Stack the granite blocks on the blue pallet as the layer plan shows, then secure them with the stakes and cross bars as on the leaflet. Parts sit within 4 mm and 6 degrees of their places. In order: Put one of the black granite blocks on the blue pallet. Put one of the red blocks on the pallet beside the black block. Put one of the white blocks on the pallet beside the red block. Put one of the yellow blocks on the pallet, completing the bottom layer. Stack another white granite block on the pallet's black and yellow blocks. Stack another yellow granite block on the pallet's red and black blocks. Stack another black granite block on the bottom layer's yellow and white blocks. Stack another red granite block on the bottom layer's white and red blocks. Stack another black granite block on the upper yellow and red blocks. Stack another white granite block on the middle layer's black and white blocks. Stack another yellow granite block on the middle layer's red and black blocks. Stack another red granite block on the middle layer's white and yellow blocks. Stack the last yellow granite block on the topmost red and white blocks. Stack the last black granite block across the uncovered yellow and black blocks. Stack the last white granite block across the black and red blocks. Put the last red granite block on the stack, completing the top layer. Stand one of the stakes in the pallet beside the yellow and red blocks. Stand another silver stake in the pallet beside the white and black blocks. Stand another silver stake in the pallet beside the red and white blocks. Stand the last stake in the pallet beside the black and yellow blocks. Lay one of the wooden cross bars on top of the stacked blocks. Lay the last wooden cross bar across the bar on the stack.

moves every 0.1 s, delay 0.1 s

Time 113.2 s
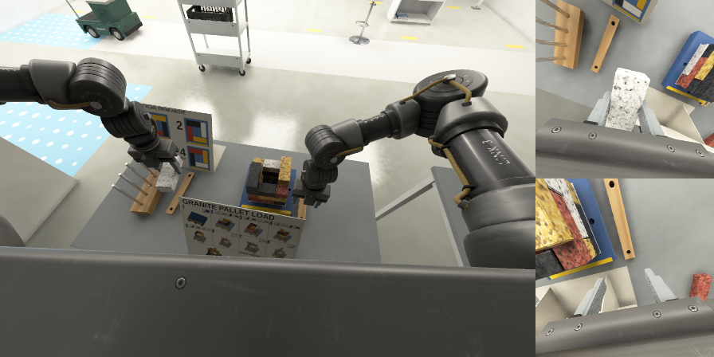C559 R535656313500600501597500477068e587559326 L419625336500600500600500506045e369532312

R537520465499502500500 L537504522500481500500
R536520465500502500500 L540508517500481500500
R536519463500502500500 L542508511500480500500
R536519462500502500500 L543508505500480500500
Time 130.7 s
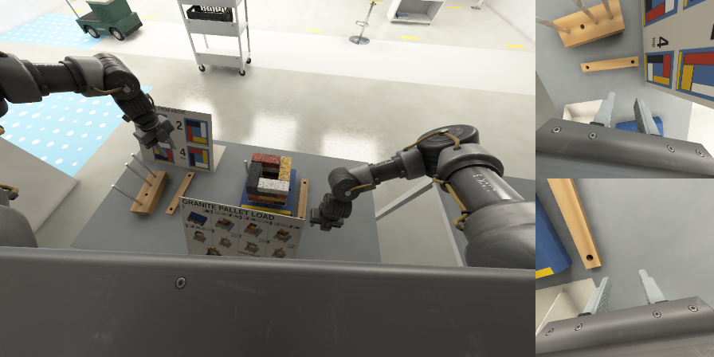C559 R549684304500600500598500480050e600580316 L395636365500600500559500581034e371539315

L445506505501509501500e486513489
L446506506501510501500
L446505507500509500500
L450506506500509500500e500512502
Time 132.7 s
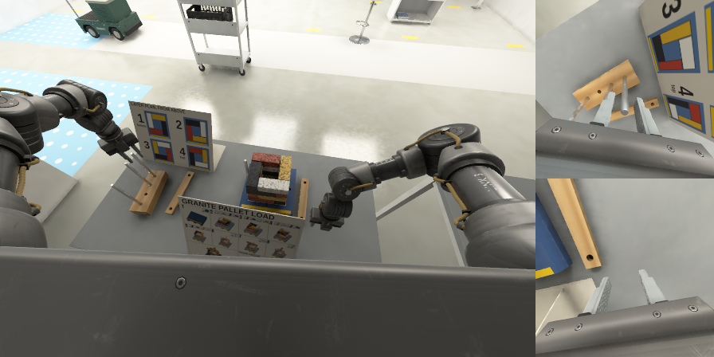C559 R549683304500600500598500480050e600580316 L356654370500600500575500566034e372557316

L500500500500500500466
hold
hold
hold
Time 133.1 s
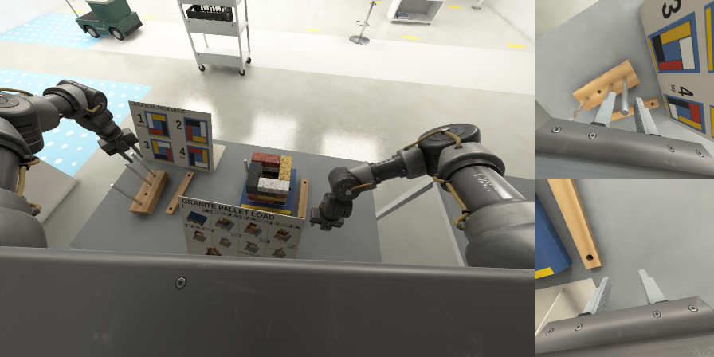C559 R549683304500600500598500480050e600580316 L356654370500600500575500566018e372558316

hold
hold
L500499500
L500493500
L501485500
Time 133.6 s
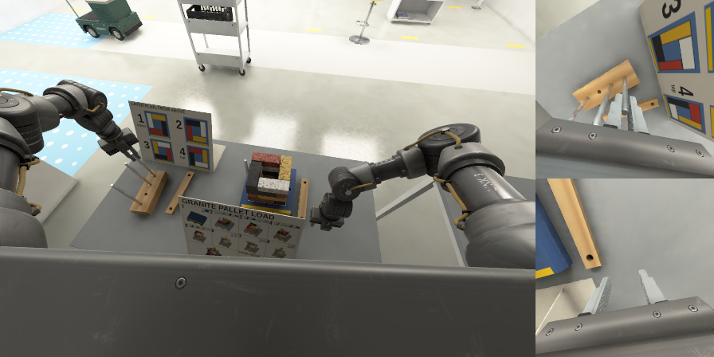C559 R549683304500600500598500480050e600580316 L356654370500600500575500566011e372557316

L501472499
L501463499
L506464498500501500500
L514472498500503500500
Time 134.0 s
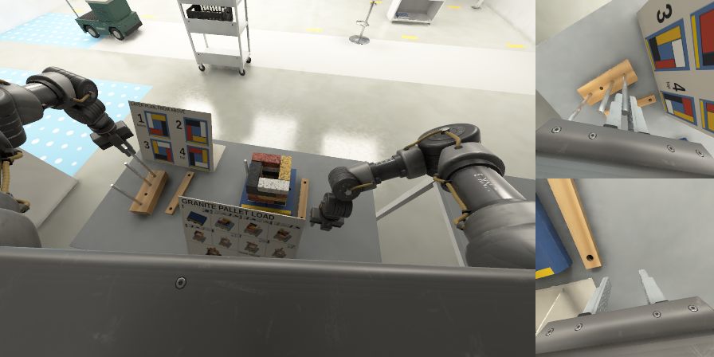C559 R549683304500600500598500480050e600580316 L356641370500600500576500566011e368548313

L528483497500505500500
L541491497500506500500
L549495498500508500500
L554495500500509499500
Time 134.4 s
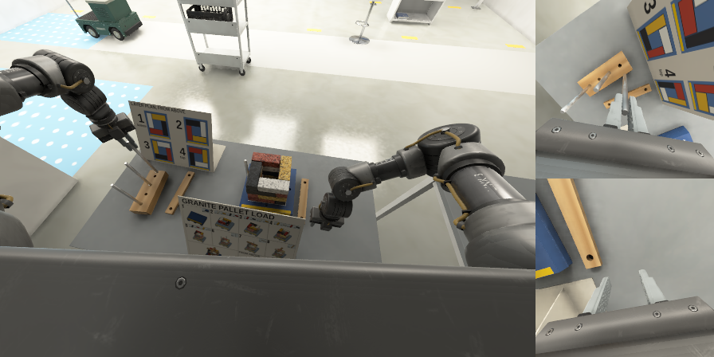C559 R549683304500600500598500480050e600580316 L370635369499600501580500560011e367544311

L555496503499509499500e515493513
L555496505499509500500
L554496508500509500500
L555497510500510500500
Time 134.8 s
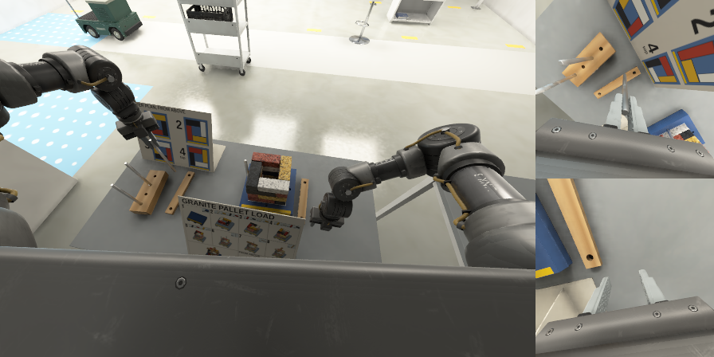C559 R549683304500600500598500480050e600580316 L393633370500600500588500548011e374542318

L553498511500509500500
L553498511500509500500
L553498512500509499500
L554498512500509499500
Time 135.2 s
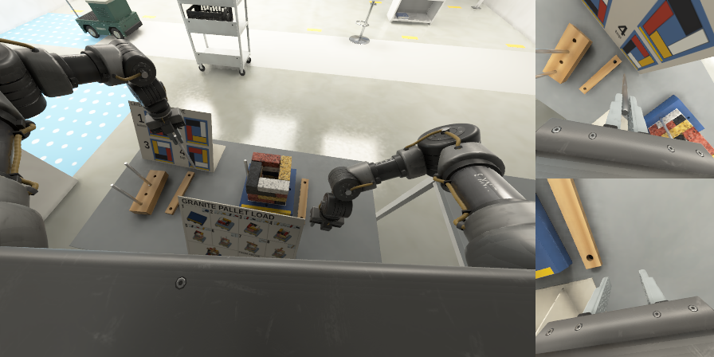C559 R549683304500600500598500480050e600580316 L415632375500600500593500536011e389542326

L553499512500509500500
L553500512501509500500e546498517
L554500511501510500500
L553500510501510500500
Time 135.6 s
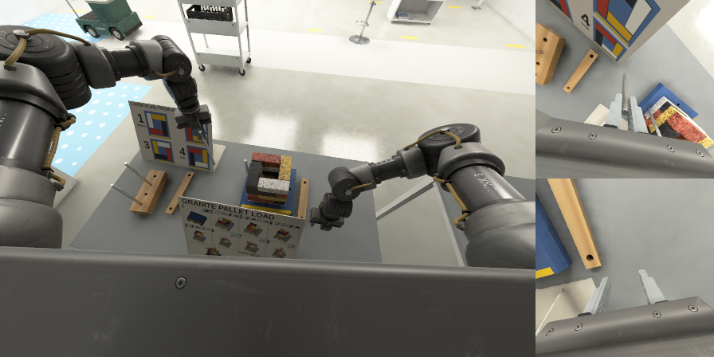C559 R549683304500600500598500480050e600580316 L438633380500600500597500523011e407541333

L554501508500509500500
L554502506500509500500
L555503503500509500500
L555503501500509500500
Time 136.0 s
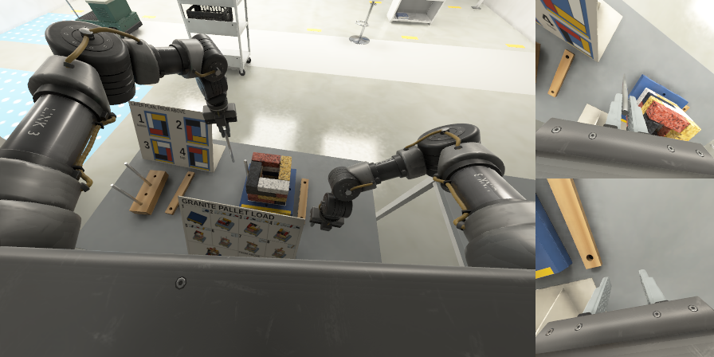C559 R549683304500600500598500480050e600580316 L461633383500600500600500509011e429543336

L554503498500509500500
L553503495501509500500
L551503491501509500500
L547504489500508499500
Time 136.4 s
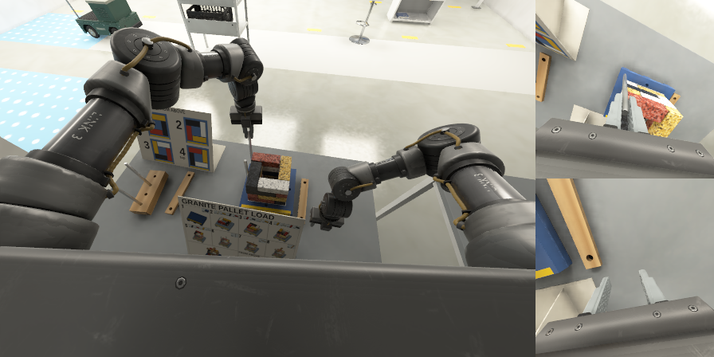C559 R549683304500600500598500480050e600580316 L484635381500600501600500496011e449546335

L540504488500507499500
L532502489500506500500
L523501492500504500500
L515501494500503500500
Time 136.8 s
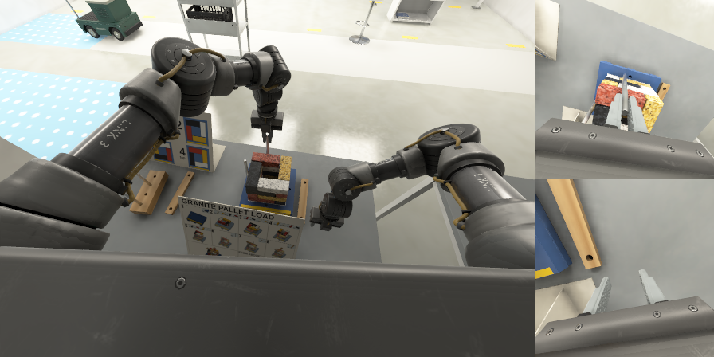C559 R549683304500600500598500480050e600580316 L500636376500600500599500486011e461548332

L507501497
hold
hold
hold
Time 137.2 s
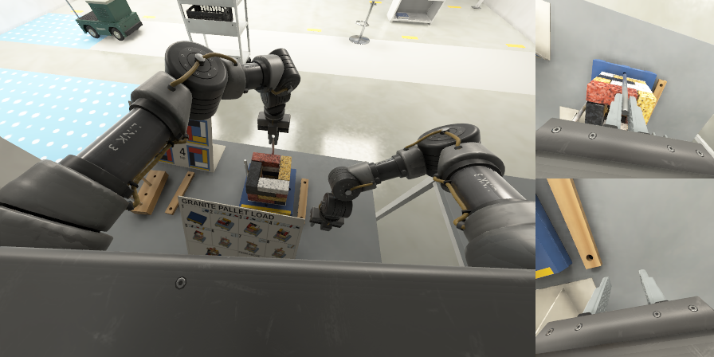C559 R549683304500600500598500480050e600580316 L503636375500600500599500484011e463548331

hold
L500504499
L499509499
L499511500
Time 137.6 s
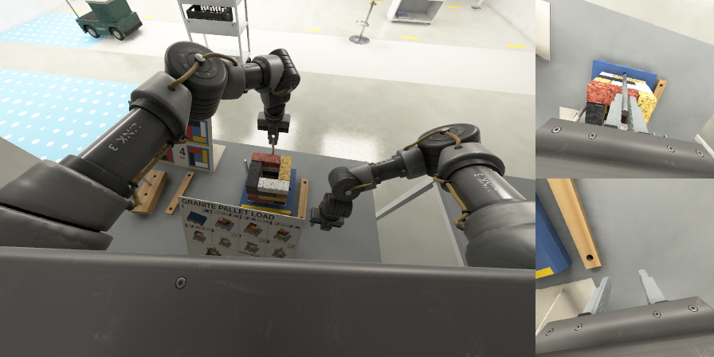C559 R549683304500600500598500480050e600580316 L503638375500600500599500484011e463549331

L499510500
L500511500
L500512499
L500513499
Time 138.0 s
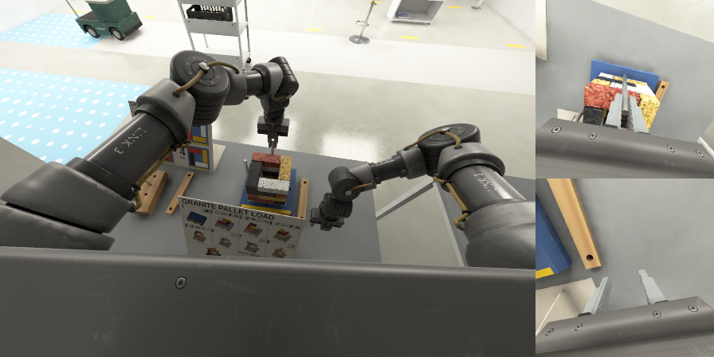C559 R549683304500600500598500480050e600580316 L502643375500600500599500484011e464553331

L500511500
L500508500
L500506500
hold
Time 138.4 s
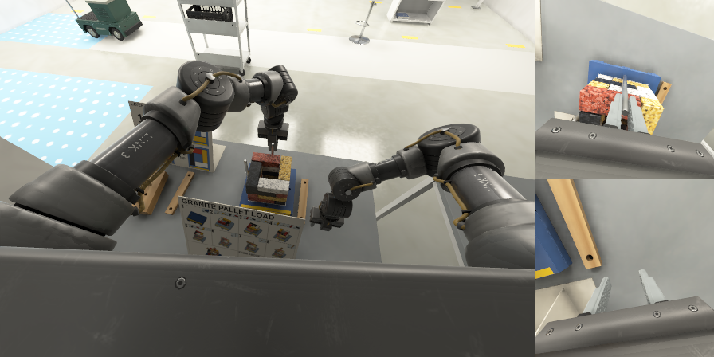C559 R549683304500600500598500480050e600580316 L502647375500600500599500484011e465556330

hold
hold
L500499500500500500519
hold
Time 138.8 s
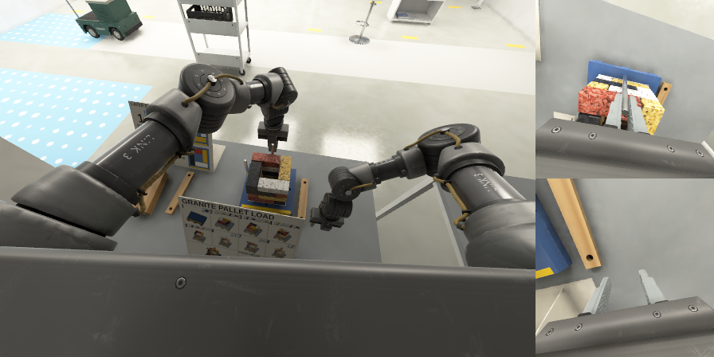C559 R549683304500600500598500480050e600580316 L502647375500600500599500484011e465556330

hold
hold
hold
hold
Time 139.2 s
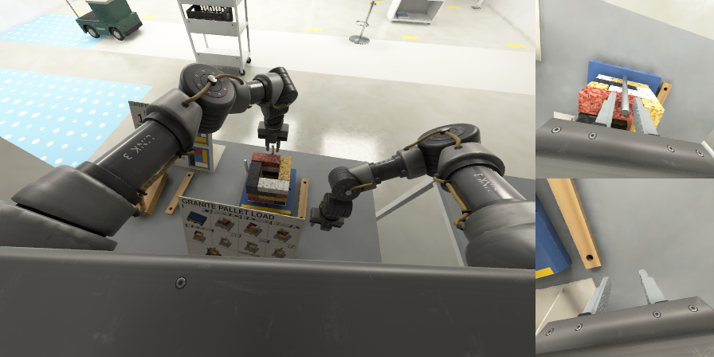C559 R549683304500600500598500480050e600580316 L502647375500600500599500484030e465556330

L500497499
L500490499
L499479500
L498468500
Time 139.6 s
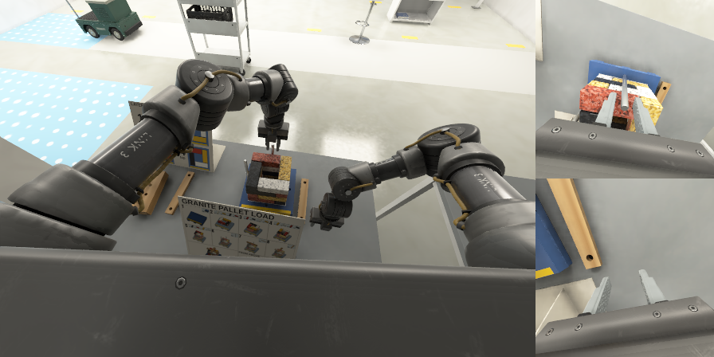C559 R549683304500600500598500480050e600580316 L502643375500600500599500484030e464553331

L492466499500501500504
L483474497500502500500
L470484496500504500500
L456492495499506500500
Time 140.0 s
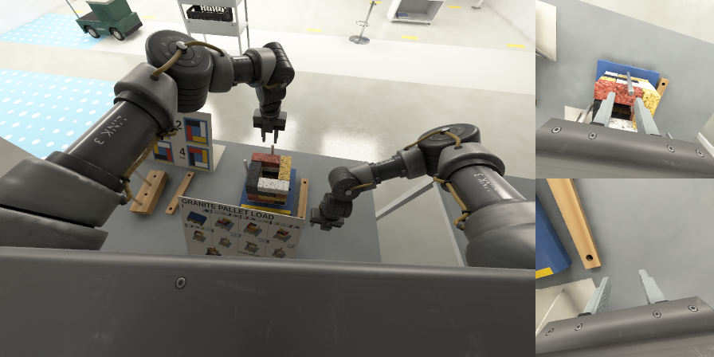C559 R549683304500600500598500480050e600580316 L495632374500600501598500481034e452543334

L447497494499507500500e443485507
L444500492499507500500e442487503
L444500492500507500500e442492500
L445500492500508500500e445495497
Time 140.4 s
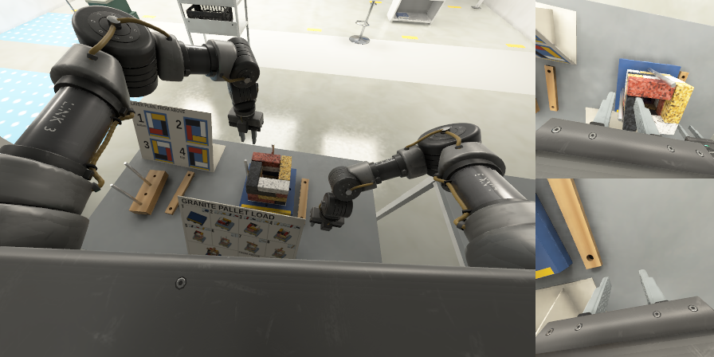C559 R549683304500600500598500480050e600579316 L473631372500600501596500471034e428538336

L445500493499508500500e449494494
L445501493499507500500
L445500493500507500500
L444501492500507500500
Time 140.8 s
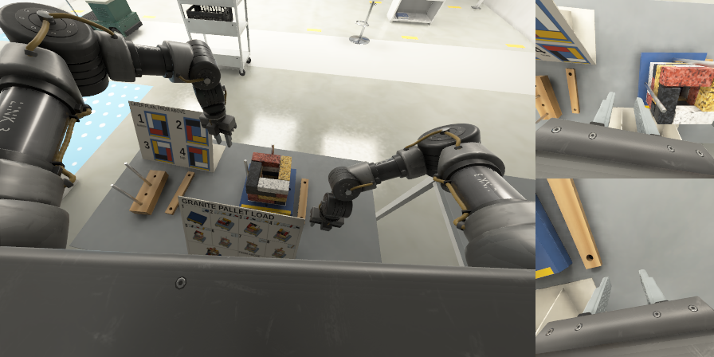C559 R549683304500600500598500480050e600580316 L449631369500600501592500460034e407536333

L444501492499508500500
L445502493499508500500
L444503493500507501500
L445503493500507501500
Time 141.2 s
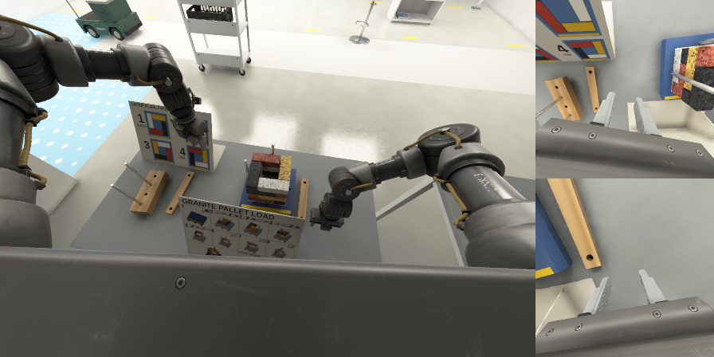C559 R549683304500600500598500480050e600580316 L426632366500600500587500450034e388536326

L445503492500507500500e467497480
L445504492500507500500e467498478
L445505493500508500500e468506478
L445505493500508500500e470510478
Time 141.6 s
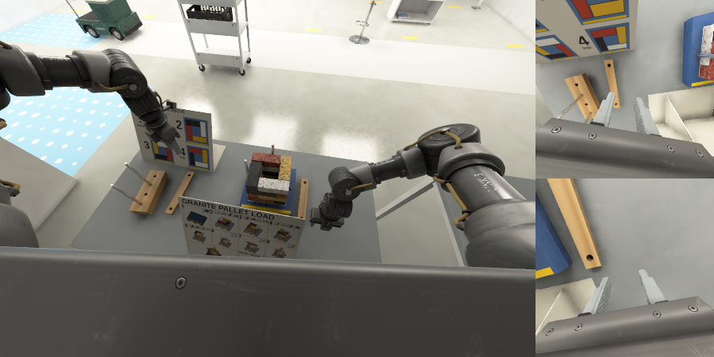C559 R549683304500600500598500480050e600580316 L403634363500600500581500441034e374536317

L444505493500507500500e473507478
L445506493500507500500e475510478
L446506493500507500500e478512480
L446506492500507501500
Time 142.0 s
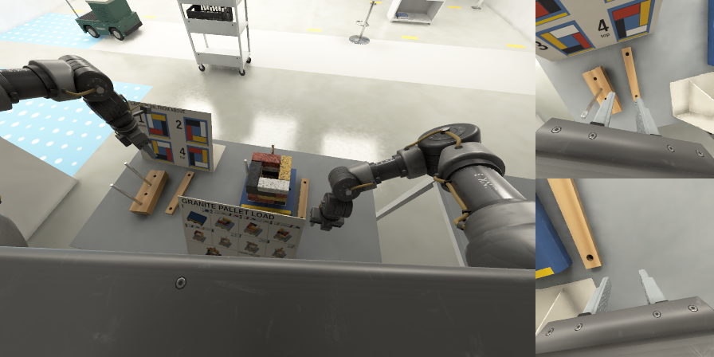C559 R549683304500600500598500480050e600580316 L379636361501600500574499433034e363540308

L447506493500507501500e484509484
L451507493500507500500e488510487
L460505495500506500500
L472504497500504501500
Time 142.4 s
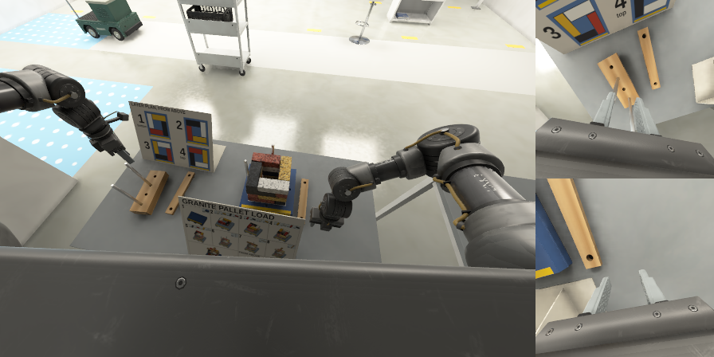C559 R549683304500600500598500480050e600580316 L359639358501600500567499426034e358544302

L485502499
hold
hold
hold
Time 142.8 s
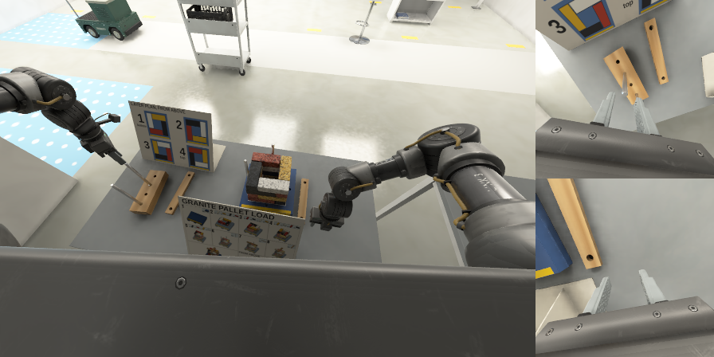C559 R549683304500600500598500480050e600580316 L355640358500600500566500425034e358544302

L500500499
L500505499
L500514500500501500500e499512501
L500523500e501519503
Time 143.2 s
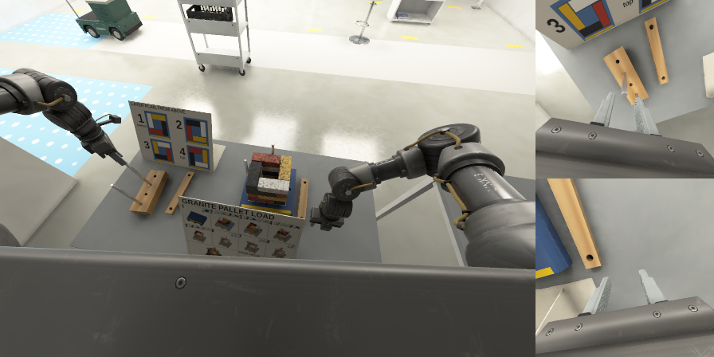C559 R549683304500600500598500480050e600579316 L355642358500600500566500425034e358546302

L500528500
L500525501
L500519500
L501510500501500500500
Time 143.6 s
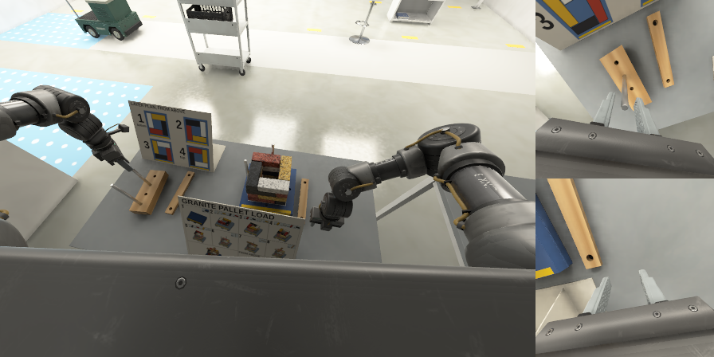C559 R549683304500600500598500480050e600580316 L355652358500600500565500424034e360553304

hold
L500500500
hold
L500500500500500500466
hold
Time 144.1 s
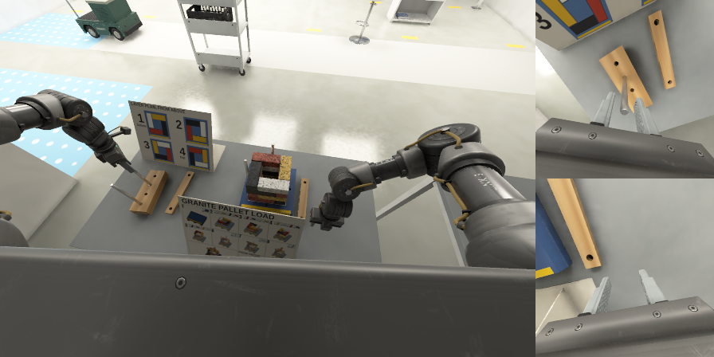C559 R549683304500600500598500480050e600580316 L355653358500600500565500424034e359553304

hold
hold
hold
hold
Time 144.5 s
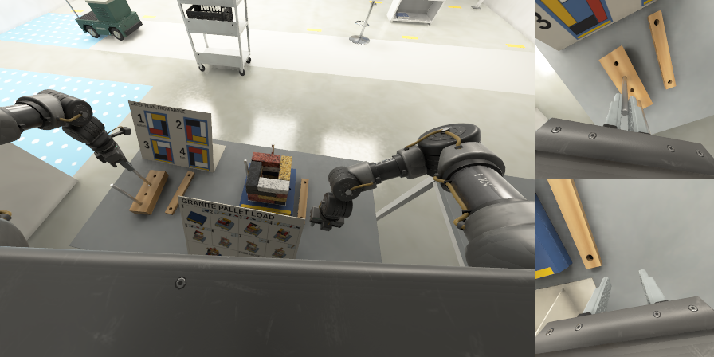C559 R549683304500600500598500480050e600580316 L355654358500600500565500424011e359553304

hold
hold
L500493500
L500484500
L501471500
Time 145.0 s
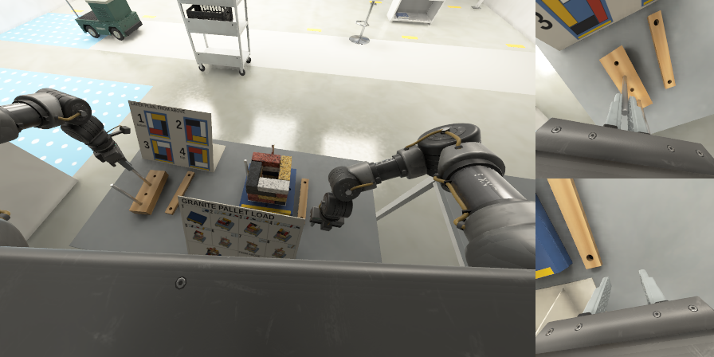C559 R549683304500600500598500480050e600580316 L355651358500600500565500424011e359552303

L502462499
L508462499499501499500
L517468499499502500500
L532476498499504500500
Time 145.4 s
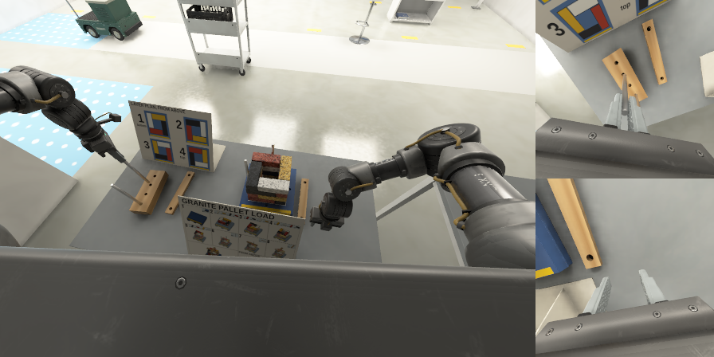C559 R549683304500600500598500480050e600580316 L358636358500600500564500423011e357544301

L544481497500507500500
L551483496500508500500
L552484495500508500500e508487508
L553483495500508499500e512484512
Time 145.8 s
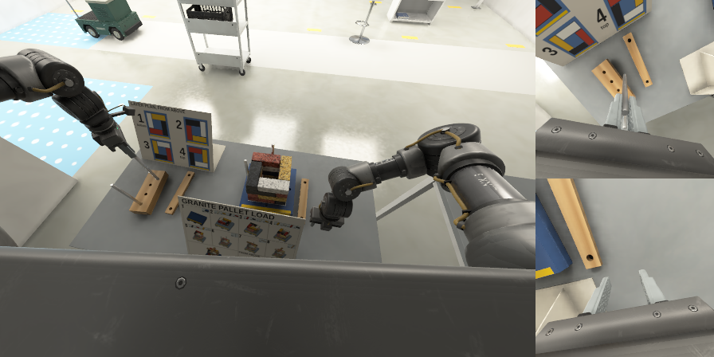C559 R549683304500600500598500480050e600580316 L378628356500600500556501417011e358539302

L554483495499508499500e515481514
L554484494499508499500e518482516
L553484494500508500500
L553483494500507500500e523481518
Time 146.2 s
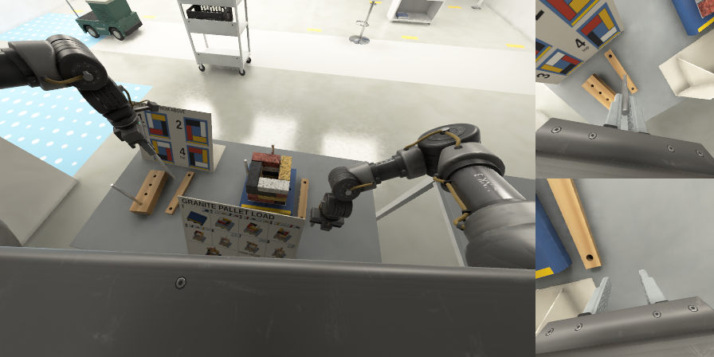C559 R549683304500600500598500480050e600580316 L400622353500600500546500411011e365532308

L553483494500508500500e527479519
L553483494500508499500e529482519
L554483494499508499500
L553483494500508500500
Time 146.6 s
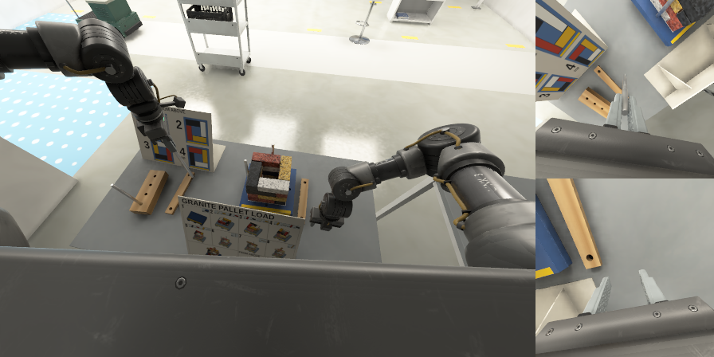C559 R549683304500600500598500480050e600580316 L423614351500600500535500406011e377524316

L553484494500508500500e538481518
L553483495500508500500e541475515
L553482495500508499500e543480514
L553483495500508499500e541484512
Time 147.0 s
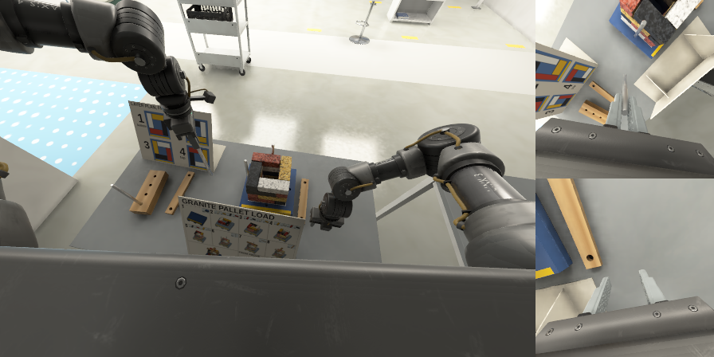C559 R549683304500600500598500480050e600580316 L445608348500600500524500403011e394516323

L553483495500508500500
L552483496500508500500
L553484497500508500500
L554488498500508500500
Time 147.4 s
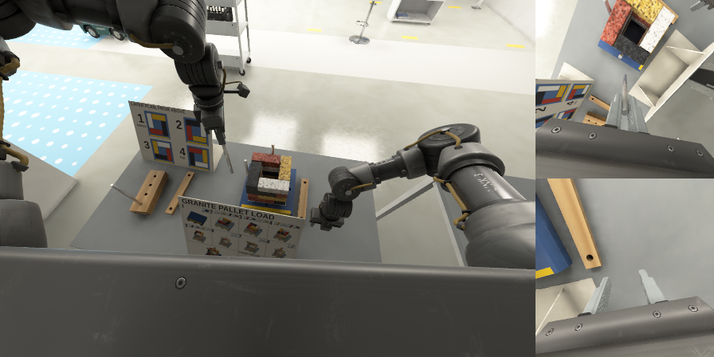C559 R549683304500600500598500480050e600580316 L468601346500600500512500401011e413511327

L556491499500508499500
L556496500500508499500
L555499500500508500500
L555500501500508500500
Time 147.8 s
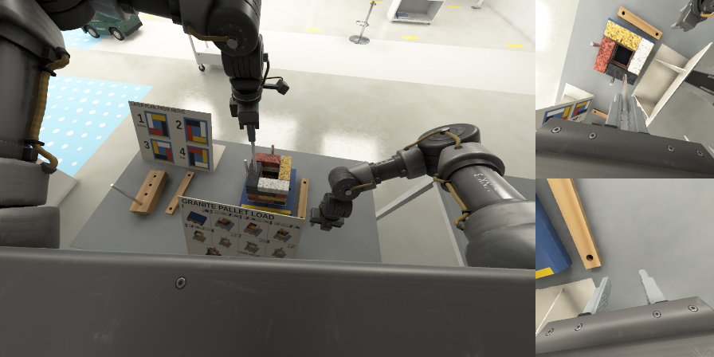C559 R549683304500600500598500480050e600580316 L491598346500600499501499400011e435510328

L555500502500508499500
L551501504501508499500
L546502504501507500500
L536503504500506500500
